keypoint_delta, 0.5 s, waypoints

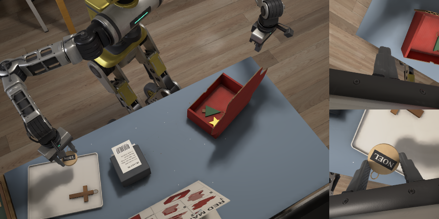R -402 1130 409, 16 98 -13, -59 -1 -81, 55. L 335 1021 814, 0 100 1, -66 0 -75, 0. Base. Camera 1235, -3 88 47, 100 4 0

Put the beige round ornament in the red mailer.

R680493588497498492505500511 L500500500497500497503500504 B500500500
